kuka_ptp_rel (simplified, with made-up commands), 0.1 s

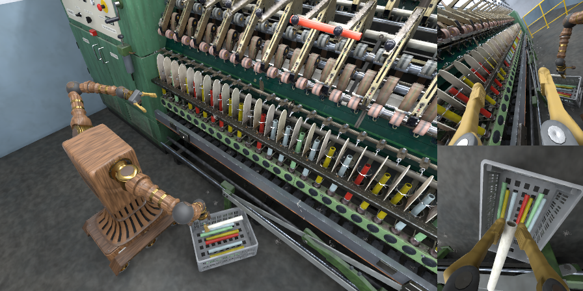R joints 91 83 36 110 52 48 -100, 249 -505 312, 1 -20 -98, 54 83 -16, 20. L joints 146 60 52 127 30 -17 65, 393 69 885, 27 -96 -7, -91 -23 -34, 100. Torso joints 8. Camera -194 -1046 1683, 52 49 -70, 68 -74 -2

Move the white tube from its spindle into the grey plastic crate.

R: PTP_REL {A1 -1.47, A2 -2.50, A3 -0.22, A4 -3.98, A5 8.30, A6 -1.92, A7 -6.64}
R: GRIP(0.0)
